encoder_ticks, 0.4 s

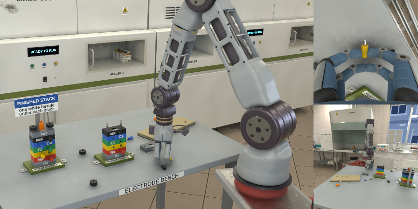R joints 55 29 135 0 16 -125, 511 -314 6, 0 0 -100, 33 94 0, 6, tips 18 -13 130, 18 10 130, -18 5 129, -18 -5 129. Torso joints 398. Base. Camera 900 1036 699, -24 -91 -32, -97 25 3
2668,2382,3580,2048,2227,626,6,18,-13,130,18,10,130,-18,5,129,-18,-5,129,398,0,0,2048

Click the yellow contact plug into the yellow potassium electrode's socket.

2631,2356,3559,2068,2273,1068,0,18,-1,123,18,-9,119,-18,-9,119,-18,10,119,398,0,0,2048
